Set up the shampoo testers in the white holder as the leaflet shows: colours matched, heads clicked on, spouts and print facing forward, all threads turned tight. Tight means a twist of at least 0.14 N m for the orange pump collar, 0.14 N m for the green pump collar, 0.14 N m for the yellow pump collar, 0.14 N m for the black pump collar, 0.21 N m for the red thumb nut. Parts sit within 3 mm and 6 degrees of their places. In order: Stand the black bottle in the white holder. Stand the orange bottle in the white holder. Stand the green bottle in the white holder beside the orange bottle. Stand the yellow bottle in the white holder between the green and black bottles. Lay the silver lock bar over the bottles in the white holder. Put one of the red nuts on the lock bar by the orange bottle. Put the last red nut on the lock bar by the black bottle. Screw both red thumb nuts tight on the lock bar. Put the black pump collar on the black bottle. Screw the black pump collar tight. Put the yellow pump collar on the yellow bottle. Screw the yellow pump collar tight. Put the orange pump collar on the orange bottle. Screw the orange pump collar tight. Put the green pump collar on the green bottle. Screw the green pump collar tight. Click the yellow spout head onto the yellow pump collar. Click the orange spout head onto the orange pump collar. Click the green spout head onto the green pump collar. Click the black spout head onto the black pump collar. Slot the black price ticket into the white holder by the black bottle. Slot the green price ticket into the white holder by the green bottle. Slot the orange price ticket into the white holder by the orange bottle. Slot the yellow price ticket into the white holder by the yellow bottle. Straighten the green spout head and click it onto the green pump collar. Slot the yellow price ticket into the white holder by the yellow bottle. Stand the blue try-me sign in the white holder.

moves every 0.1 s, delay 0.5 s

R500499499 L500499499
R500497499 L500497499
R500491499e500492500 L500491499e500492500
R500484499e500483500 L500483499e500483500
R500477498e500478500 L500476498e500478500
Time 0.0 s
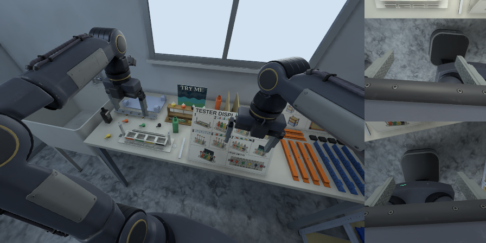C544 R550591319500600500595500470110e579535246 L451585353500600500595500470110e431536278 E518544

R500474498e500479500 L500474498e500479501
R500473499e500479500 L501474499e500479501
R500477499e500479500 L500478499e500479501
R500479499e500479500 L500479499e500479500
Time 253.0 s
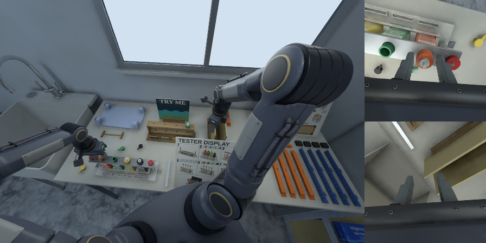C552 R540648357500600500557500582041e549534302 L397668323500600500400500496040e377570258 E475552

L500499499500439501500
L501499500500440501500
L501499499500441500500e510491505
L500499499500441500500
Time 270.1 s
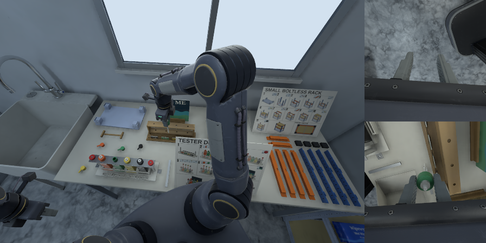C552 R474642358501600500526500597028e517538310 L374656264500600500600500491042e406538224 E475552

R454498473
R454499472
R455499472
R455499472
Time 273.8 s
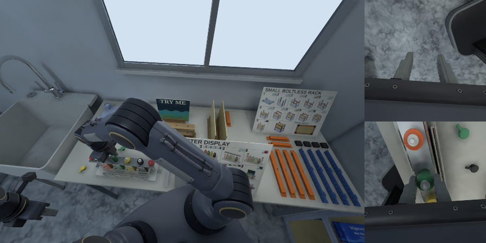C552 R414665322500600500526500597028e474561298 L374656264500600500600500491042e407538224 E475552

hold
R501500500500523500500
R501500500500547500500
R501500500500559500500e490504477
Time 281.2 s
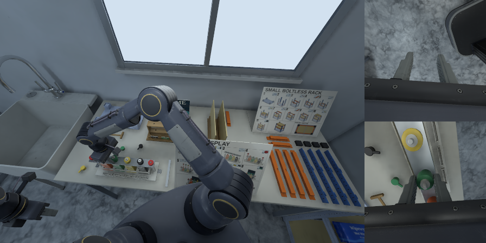C552 R414667322500600500472500404029e483570324 L374656264500600500600500491042e407538224 E475552

R501500499500559501500
R501500499500560501500
R501500499500559500500
R501500500500560500500e491494480
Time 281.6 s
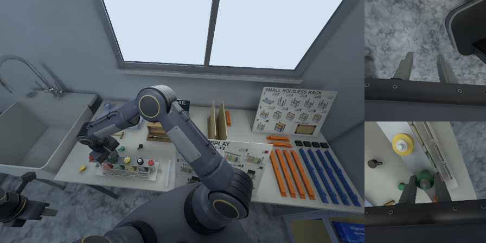C552 R414667322500600500425500434029e481568320 L374656264500600500600500491042e407538224 E475552

R501500500500561500500
R501500500500561500500
R500500500501559500500
R500500500501560500500
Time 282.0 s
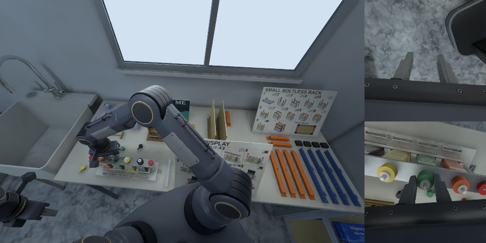C552 R414667322500600500401500513029e479565313 L374656264500600500600500491042e407538224 E475552

R500500500500560500500
R500500500500560500500
R500500500501560500500
R500500500501559500500e490502477
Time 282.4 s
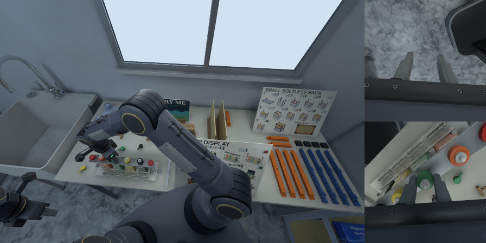C552 R414667322500600500438500578029e476563305 L374656264500600500600500491042e407538224 E475552

R500500501501559501500
R500500501501559501500
R500500501501560500500
R500500501500561500500
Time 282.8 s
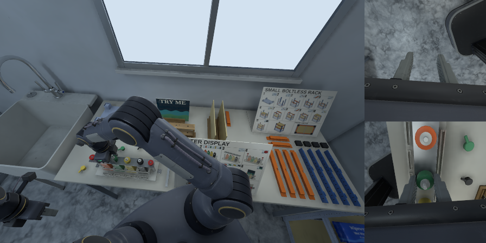C552 R414667322501600499520500598029e472562297 L374656264500600500600500491042e406538224 E475552

R501500501500559500500
R501500501501560500500e491509478
R501500501501561500500
R501500501501559500500
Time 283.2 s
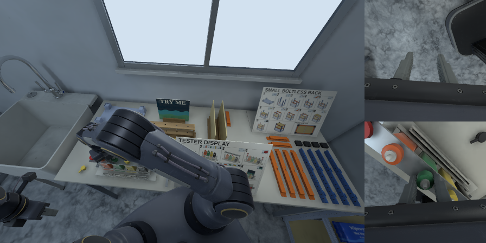C552 R414668322500600500593500538029e469564289 L374656264500600500600500491042e406538224 E475552

R502500500501561500500
R502500500501560500500
R502500500501560500500
R502500500500559500500e492514483
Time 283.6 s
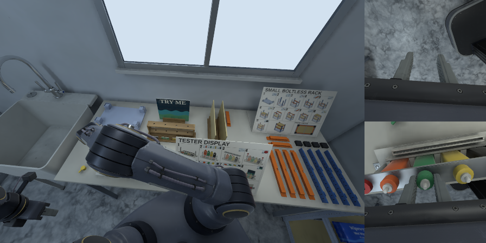C552 R414668322500600500593500464029e466567281 L374656264500600500600500491042e407538224 E475552

R502500500500560500500
R501500500501556500500
R501500499501536500500
R501500499500514500500
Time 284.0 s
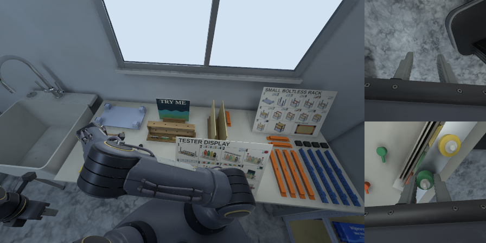C552 R414668322500600500522500403029e463571274 L374656264500600500600500491042e407538224 E475552

hold
hold
R502500500500500500511
hold
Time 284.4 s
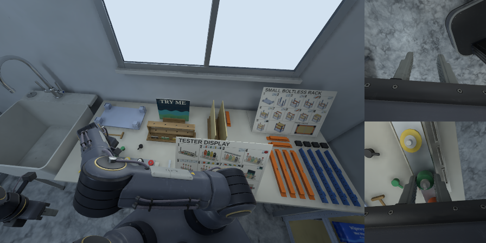C552 R414668322500600500454500411029e461575269 L374656264500600500600500491042e407538224 E475552

hold
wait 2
R501499499
R501498499500496500500
R501498499500476500500
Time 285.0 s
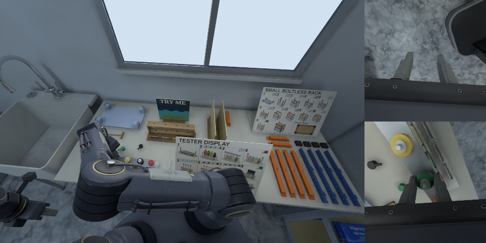C552 R414668322500600500449500414029e461575269 L374656264500600500600500491042e407538224 E475552

R501499500500454501500
R501499500500443501500e505490512
R501499500500441500500
R501499499500439500500
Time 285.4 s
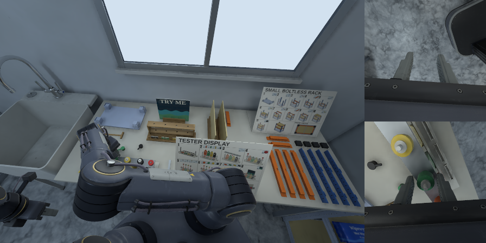C552 R414668322500600500451500413040e461575269 L374656264500600500600500491042e407538224 E475552

R501499499500441500500
R502499499500441500500
R501499500500441500500
R501499500500439500500e507493517
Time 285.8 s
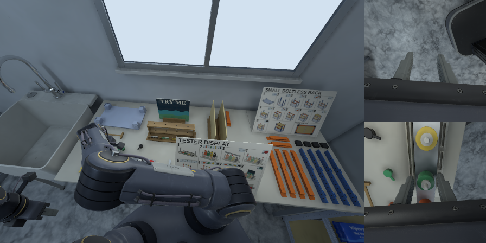C552 R414668322500600500524500403040e463571274 L374656264500600500600500491042e407538224 E475552

R501499500500440500500
R502499499500441500500
R502499499500440500500
R501499499500440500500
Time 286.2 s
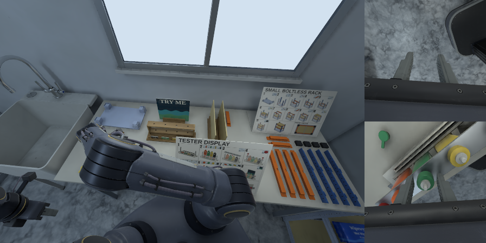C552 R414668322500600500589500455040e466566281 L374656264500600500600500491042e407538224 E475552

R501499500500440500500e506497518
R501499500500440500500
R502500499500441500500
R502500499500441500500
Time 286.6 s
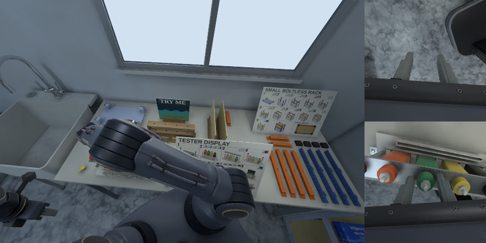C552 R414668322500600500592500539040e469563289 L374656264500600500600500491042e407538224 E475552

R501499500500440500500
R501499500500439500500
R501499500500441500500e506503517
R501499499500441500500
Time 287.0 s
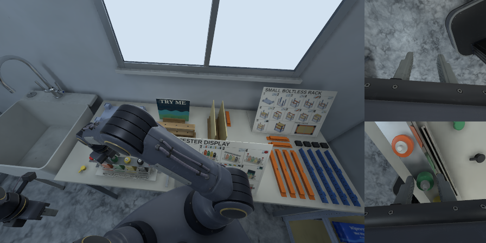C552 R414668322500600500529500596040e472562297 L374656264500600500600500491042e407538224 E475552

R501499499500440500500
R502499500500439500500
R501499500500441500500
R501499499500440500500
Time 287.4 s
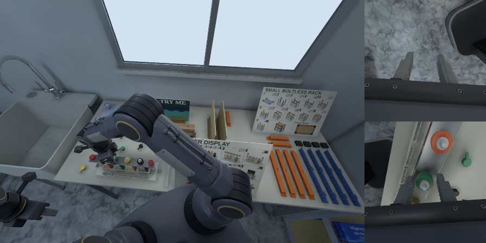C552 R414668322500600500446500584040e476563305 L374656264500600500600500491042e407538224 E475552

R501500499500440500500
R502500499500439500500
R502500500500440500500
R501499499500440500500e505508514
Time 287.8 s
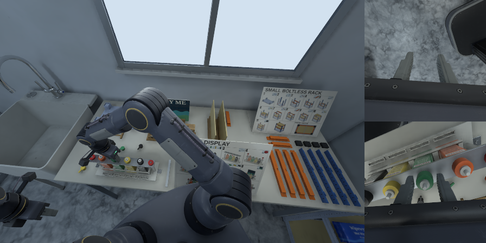C552 R414667322500600500400500502040e479565313 L374656264500600500600500491042e407538224 E475552

R501499500500445500500
R501499500500465500500
hold
hold
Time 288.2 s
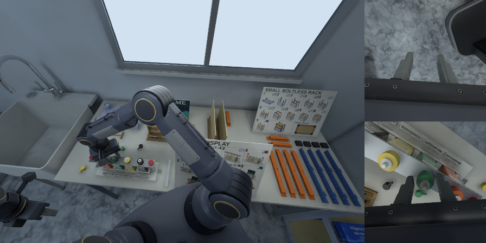C552 R414668322500600500427500432040e481568321 L374656264500600500600500491042e407538224 E475552

hold
R501499499500500501482
hold
hold
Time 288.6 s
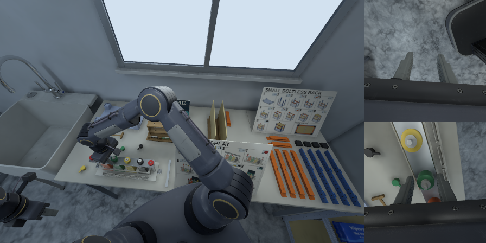C552 R414668322500600500472500404040e482571324 L374656264500600500600500491042e407538224 E475552

hold
hold
hold
hold
hold
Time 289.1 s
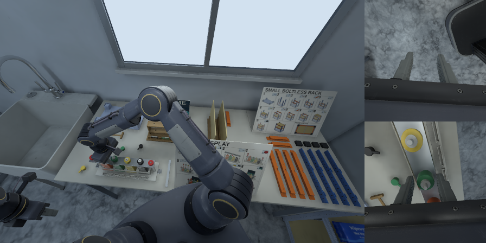C552 R414668322500600500472500404040e483570324 L374656264500600500600500491042e407538224 E475552

R502500499500513500490
R502500499500536500500
R501500499499553500500
R501500499499559500500
R501500499500559500500
R501500499500560500500e492492481
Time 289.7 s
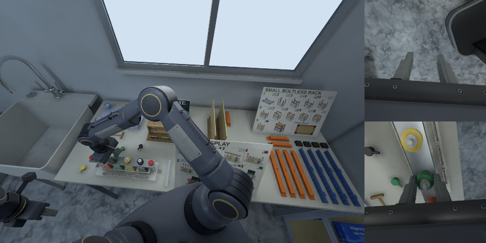C552 R414668322500600500470500405028e482570324 L374656264500600500600500491042e407538224 E475552

R501500499500561501500
R501500499500560501500
R501500500500561500500
R501500500500560500500
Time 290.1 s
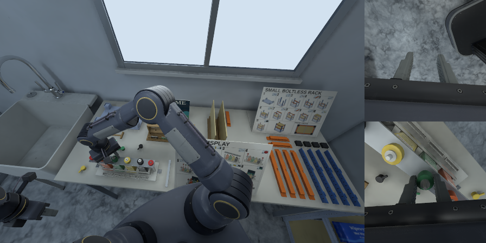C552 R414668322500600500413500450028e480567318 L374656264500600500600500491042e407538224 E475552

R501500500500560500500
R501500500500560500500
R500500500501560500500e491499477
R500500500501561500500
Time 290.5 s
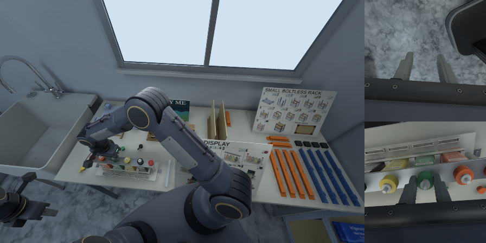C552 R414668322500600500406500535028e477564310 L374656264500600500600500491042e407538224 E475552

R500500500501560500500
R500500500500560500500
R500500500500560500500
R500500500501559500500
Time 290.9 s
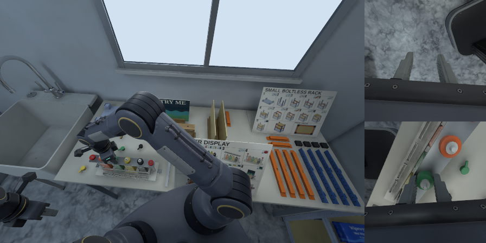C552 R414668322500600500477500597028e474563302 L374656264500600500600500491042e406538224 E475552

R500500500501561500500e490505476
R501500501501560500500
R501500501501561500500
R501500501501559500500
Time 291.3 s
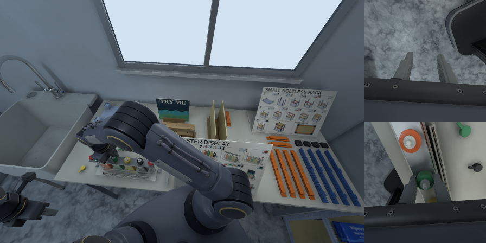C552 R414668322500600499549500587028e471563295 L374656264500600500600500491042e407538224 E475552

R501500500501559500500
R501500500501560500500
R501500500501560500500e492511480
R501500500501560500500
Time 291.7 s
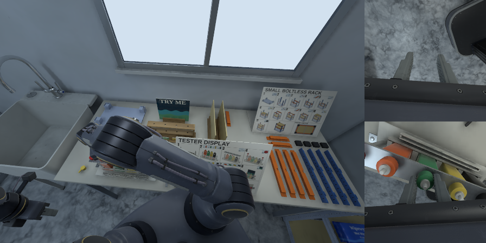C552 R414668322500600499599500516028e467565286 L374656264500600500600500491042e407538224 E475552

R502500500500560500500
R502500500500560501500
R502500500501560500500e493513483
R501500499501559500500
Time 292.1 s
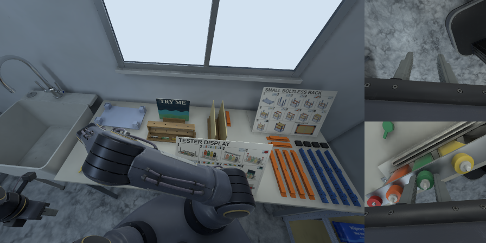C552 R414668322500600500577500436028e464568278 L374656264500600500600500491042e407538224 E475552

R501500500500547500500
R501500500500523500500
hold
hold
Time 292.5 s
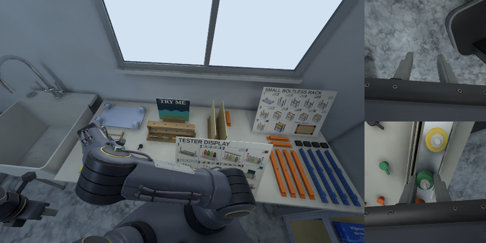C552 R414668322500600500490500400028e462573272 L374656264500600500600500491042e407538224 E475552

hold
R502500500500500500511
hold
hold
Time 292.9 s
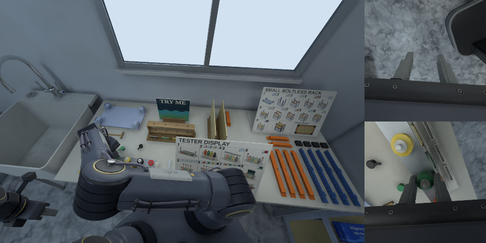C552 R414668322500600500449500414028e461576269 L374656264500600500600500491042e407538224 E475552

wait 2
R501499499
R501499499500488501500
R501498499500468501500e502495505
R501498500500452500500
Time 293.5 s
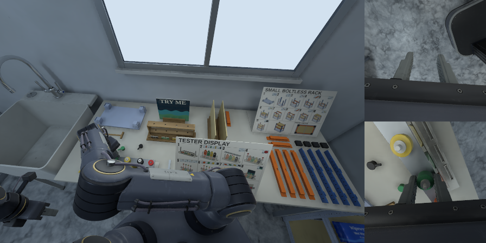C552 R414669322500600500449500414039e461576269 L374656264500600500600500491042e407538224 E475552

R501499500500446500500
R501499500500445500500
R501499499500446500500
R501499499500446500500
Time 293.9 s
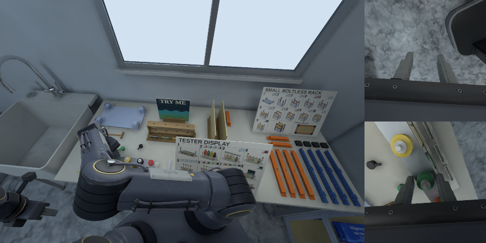C552 R414669322500600500460500408039e461574270 L374656264500600500600500491042e407538224 E475552

R501499500500447500500e505493513
R502499500500446500500
R502499499500447500500
R501499499500447500500
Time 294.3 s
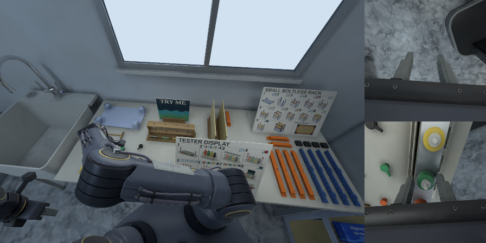C552 R414668322500600500536500407039e464570276 L374656264500600500600500491042e407538224 E475552

R501500500500446500500
R501499500500445500500
R502499500500446500500e506496516
R501499499500446500500
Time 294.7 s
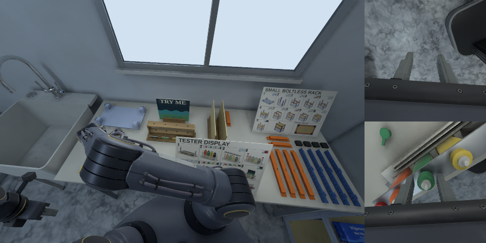C552 R414668322500600500591500458039e466566282 L374656264500600500600500491042e407538224 E475552

R501499499499446500500
R501499500500458500500
R502499500500480500500
R502499499500494500500
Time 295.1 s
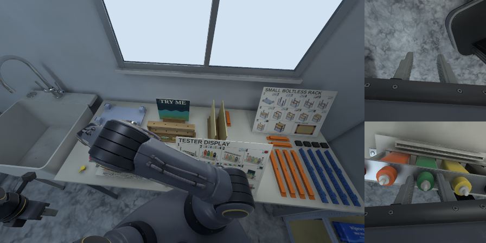C552 R414668322500600500594500535039e469564289 L374656264500600500600500491042e407538224 E475552

R501499499
hold
R501500499500501500482
hold
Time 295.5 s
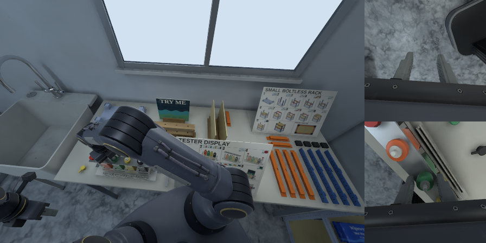C552 R414668322500600500552500586039e471563294 L374656264500600500600500491042e407538224 E475552

hold
hold
hold
hold
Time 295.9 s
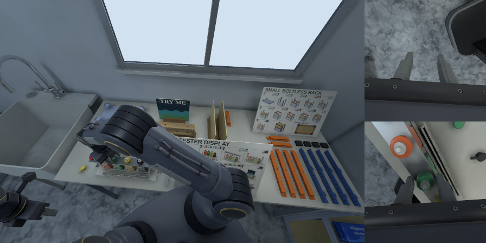C552 R414668322500600500551500586039e471563295 L374656264500600500600500491042e407538224 E475552

R502499500500512500500
R502500500500533500490
R501500500500548500500
R501500499500554500500e491505479
R501500499500554500500
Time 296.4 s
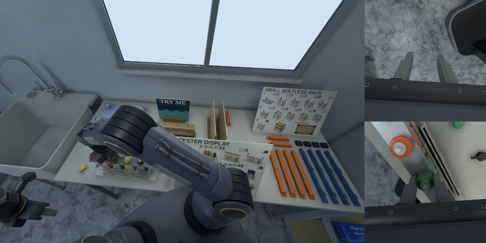C552 R414668322500600500551500586028e471563295 L374656264500600500600500491042e407538224 E475552

R501500499500555500500
R501500499500555500500
R501500499501555500500
R501500499501555500500
